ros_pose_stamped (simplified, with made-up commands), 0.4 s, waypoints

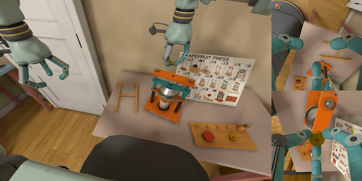R 522 -47 350, 1 0 -100, 85 -53 0, 22, tips 0 -19 146, 17 9 146, -17 9 146. L 333 372 339, 1 0 -100, 64 77 0, 50, tips 0 33 133, 28 -16 134, -28 -16 134. Base. Camera 104 18 600, 67 13 -73, 20 -98 0
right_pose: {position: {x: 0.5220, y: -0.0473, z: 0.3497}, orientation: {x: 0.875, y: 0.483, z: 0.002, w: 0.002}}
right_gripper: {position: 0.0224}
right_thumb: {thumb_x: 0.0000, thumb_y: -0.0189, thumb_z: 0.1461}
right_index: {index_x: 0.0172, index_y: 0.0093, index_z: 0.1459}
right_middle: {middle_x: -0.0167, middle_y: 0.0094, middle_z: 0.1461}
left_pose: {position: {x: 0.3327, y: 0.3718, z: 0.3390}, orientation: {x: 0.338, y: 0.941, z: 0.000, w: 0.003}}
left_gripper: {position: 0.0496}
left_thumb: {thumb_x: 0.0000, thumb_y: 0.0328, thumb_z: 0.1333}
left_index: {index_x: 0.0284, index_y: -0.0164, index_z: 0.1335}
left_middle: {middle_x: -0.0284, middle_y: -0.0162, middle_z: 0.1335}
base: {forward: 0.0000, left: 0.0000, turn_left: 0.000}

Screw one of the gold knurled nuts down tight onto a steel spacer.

right_pose: {position: {x: 0.5482, y: -0.0023, z: 0.3437}, orientation: {x: 0.728, y: 0.685, z: 0.002, w: 0.003}}
right_gripper: {position: 0.0077}
right_thumb: {thumb_x: 0.0010, thumb_y: -0.0062, thumb_z: 0.1402}
right_index: {index_x: 0.0019, index_y: 0.0014, index_z: 0.1380}
right_middle: {middle_x: -0.0021, middle_y: -0.0003, middle_z: 0.1381}
left_pose: {position: {x: 0.3327, y: 0.3719, z: 0.3391}, orientation: {x: 0.338, y: 0.941, z: 0.000, w: 0.003}}
left_gripper: {position: 0.0497}
left_thumb: {thumb_x: 0.0000, thumb_y: 0.0329, thumb_z: 0.1333}
left_index: {index_x: 0.0287, index_y: -0.0164, index_z: 0.1336}
left_middle: {middle_x: -0.0280, middle_y: -0.0165, middle_z: 0.1336}
base: {forward: -0.0001, left: 0.0002, turn_left: 0.000}
